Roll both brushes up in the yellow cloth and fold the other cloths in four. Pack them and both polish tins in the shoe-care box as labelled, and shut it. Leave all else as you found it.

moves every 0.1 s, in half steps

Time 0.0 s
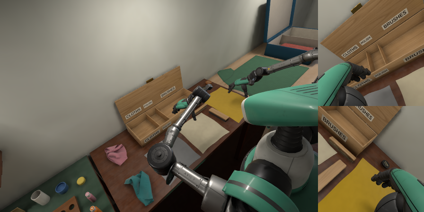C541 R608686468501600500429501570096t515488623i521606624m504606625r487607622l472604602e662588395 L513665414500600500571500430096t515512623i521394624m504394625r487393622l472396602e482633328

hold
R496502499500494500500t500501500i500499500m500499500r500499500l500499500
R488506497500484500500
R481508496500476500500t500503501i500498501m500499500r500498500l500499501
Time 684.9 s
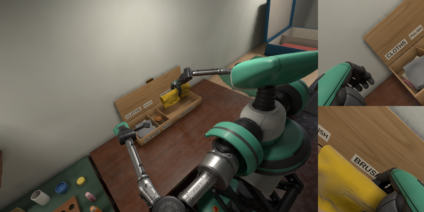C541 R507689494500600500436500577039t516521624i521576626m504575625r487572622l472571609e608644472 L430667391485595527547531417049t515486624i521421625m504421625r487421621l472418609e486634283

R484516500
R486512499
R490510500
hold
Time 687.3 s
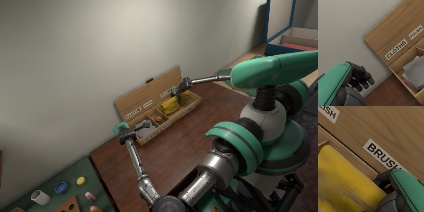C541 R505707495500600500435500576039t516521624i521576626m504574625r487572622l472571609e606652470 L430667391485595527547531417049t515486624i521421625m504421625r487421621l472418609e486634282

R503522497
R505520495
R506518491
R508516492
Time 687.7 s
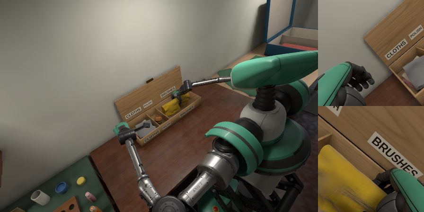C541 R506712494500600500436500576039t516521624i521576626m504574625r487572622l472571609e607654469 L430667391485595527547531417049t515486624i521421625m504421625r487421621l472418609e486634283

R509516490
R509514490
R509514490
R507510489
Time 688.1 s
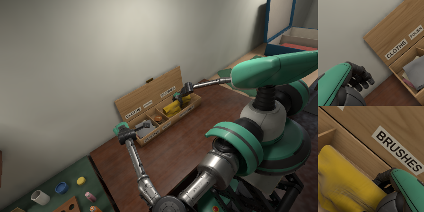C541 R508715492500600500436500576039t516521624i521576626m504574625r487572622l472571609e609655469 L430667391485595527547531417049t515486624i521421625m504421625r487421621l472418609e486634283

R507510489
R508508492
R508508492
R508506492
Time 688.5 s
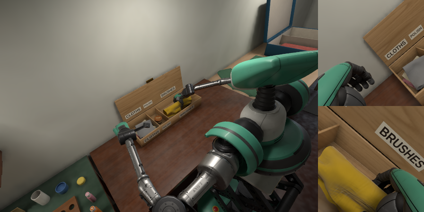C541 R509717490500600500436500576039t516521624i521576626m504574625r487572622l472571609e610656470 L430667391485595527547531417049t515486624i521421625m504421625r487421621l472418609e486634283

R506506491
R506506491
R506506491e505496503
R506504493
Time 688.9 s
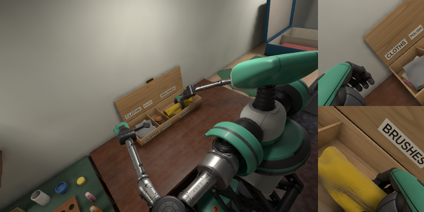C541 R511718488500600500436500576039t516521624i521576626m504574625r487572622l472571609e611657470 L430667391485595527547531417049t515486624i521421625m504421625r487421621l472418609e486634283

R505502497
R503500497
hold
hold
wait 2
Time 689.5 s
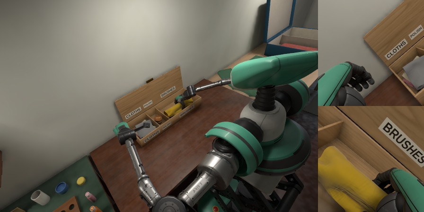C541 R511719488500600500436500577039t516521624i521576626m504574625r487572622l472571609e612656470 L430667391485595527547531417049t515486624i521421625m504421625r487421621l472418609e486634282

hold
hold
R500500500
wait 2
R500500500
Rt499512498i500493499m500496499r501498499l500501500
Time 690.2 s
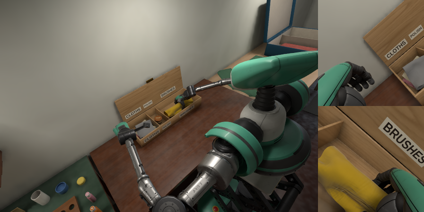C541 R511719488500600500436500576039t516521624i521576626m504574625r487572622l472571609e612657470 L430667391485595527547531417049t515486624i521421625m504421625r487421621l472418609e486634283

Rt499503500i500497500m500500499r501502499l500505500
Rt499497500i501500500m500502500r500504499l500507500
Rt499497500r500505500
R502500500t499496500r500503500
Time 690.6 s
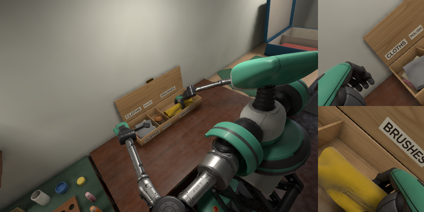C541 R511719488500600500436500576042t515519624i521576626m504576625r487576621l472577609e611657470 L430667391485595527547531417049t515486624i521421625m504421625r487421621l472418609e486634283

Ri500501499m500502500r500502500l500502500
Rt500496500i500504499m500503500r500503500l500504500
Rm500503500
Rt500498500
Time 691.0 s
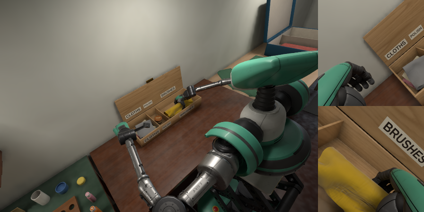C541 R511719488500600500436500576050t515514624i521580625m504579625r487579622l472582609e612657470 L430667391485595527547531417049t515486624i521421625m504421625r487421621l472418609e486634283

Rt500498500i500502501m500502500r500502500l500502500
Rt500497500i500502501m500503500r500503500l500503500
Rr500503500
hold
Rt500498500i499502500m500502500r500502500l501502500
Rt500496500i499504500m500504500r500504500
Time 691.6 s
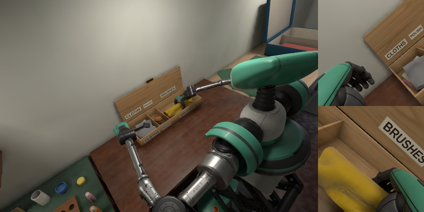C541 R511719488500600500436500576056t515511624i521583626m504583625r487583622l472586609e612657470 L430667391485595527547531417049t515486624i521421625m504421625r487421621l472418609e486634283

Rt500497500r500503500l500502500
Rm500502500l500502500
Rt500497500i500502500m500502500r500502500l500503500
Rt500496500i500504500m500504500r500504500l501501500
Rl500503499
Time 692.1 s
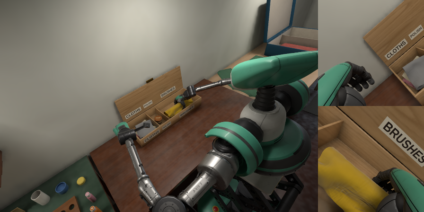C541 R511719488500600500436500576065t515507625i521587626m504587625r487587622l473589609e612657470 L430667391485595527547531417049t515486624i521421625m504421625r487421621l472418609e486634283

hold
Rt500497500i500503500m500503500r500503500l499504499
R500498500t500496500i500503500m500504500r500504500l500504499
hold
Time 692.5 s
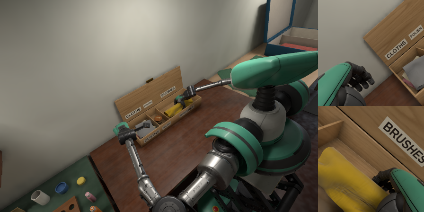C541 R511719488500600500436500576074t515503625i521592626m504592625r487592622l472594608e612657470 L430667391485595527547531417049t515486624i521421625m504421625r487421621l472418609e486634283

hold
R500498498t500496500i500503500m500503500r500503500l500503499
hold
R500498500
hold
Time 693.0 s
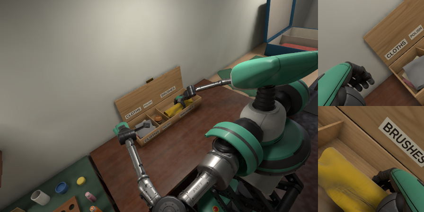C541 R511719488500600500436500577081t515498625i521595626m504595625r487595622l472597606e612657470 L430667391485595527547531417049t515486624i521421625m504421625r487421621l472418609e486634283

R500498500t500499500i500502499m500501500r500502500l500501500
hold
R500496500
R500490500
R500484500
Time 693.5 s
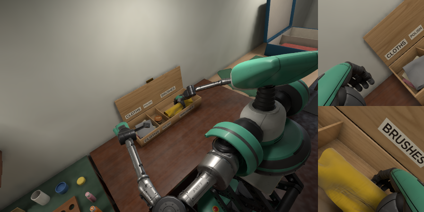C541 R511718488500600500436500576084t515497624i521596625m504596625r487597622l472597606e612656470 L430667391485595527547531417049t515486624i521421625m504421625r487421621l472418609e486634283

R502474500
R502462500
R500452500
R500448498
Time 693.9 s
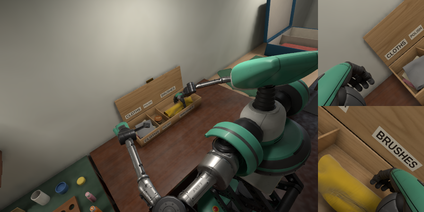C541 R511711488500600500436500577084t515497624i521596625m504596625r487597622l472597606e612654471 L430667391485595527547531417049t515486624i521421625m504421625r487421621l472418609e486634283

R500446498
R500444500e503474505
R500446500e501472504
R502450500
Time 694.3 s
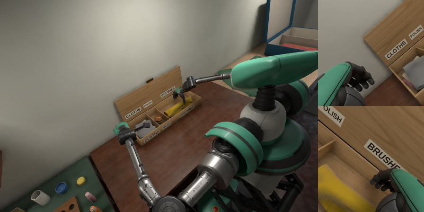C541 R511700488500600500436500576084t515497624i521596625m504596625r487597622l472597606e613649472 L430667391485595527547531417049t515486624i521421625m504421625r487421621l472418609e486634282

R502460498
R500468498
R500480500
hold
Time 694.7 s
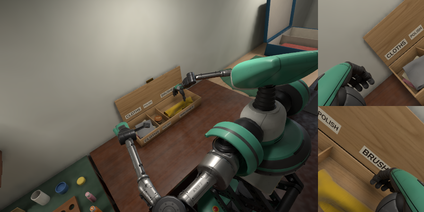C541 R511693488500600500436500576084t515497624i521596625m504596625r487597622l472597606e613646472 L430667391485595527547531417049t515486624i521421625m504421625r487421621l472418609e486634283

hold
hold
R497490497503500503500t500502500i500497500m500499500r500498500l500499501
R492480492505498505500t500507501i500495501m500498500r500496500l500497501
R488470489508498508500t500503500i500497500m500497500l500498501
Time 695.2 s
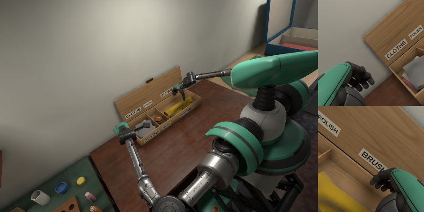C541 R510691487498600502435498576080t515499625i521594625m504595625r487595622l472596607e613646472 L430667391485595527547531417049t515486624i521421625m504421625r487421621l472418609e486634283

R487466487508498508500t500504500i500497500r500495500l500497501
R485462486510498509500t500499499m500498500r500498500
R483458486512498509500t500503499i500495500m500495500r500495500l500496501
R481456485512498511500t500504500m500495500l500497501
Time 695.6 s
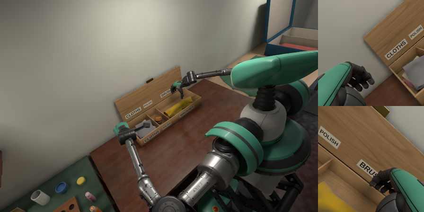C541 R507685485493599508435490575075t515502624i521591625m504593625r487591622l473592608e612644472 L430667391485595527547531417049t515486624i521421625m504421625r487421621l472418609e486634282

R479454483512498511500t500503500i500498500m500499500r500494500l500495501e492482500
R479456483514498511500t500508500i500495500m500498500
R479456483514498511500t500505500i500494500m500495500r500496500l500495500
R481458483512498511500t500505500m500495500r500496500l500497500
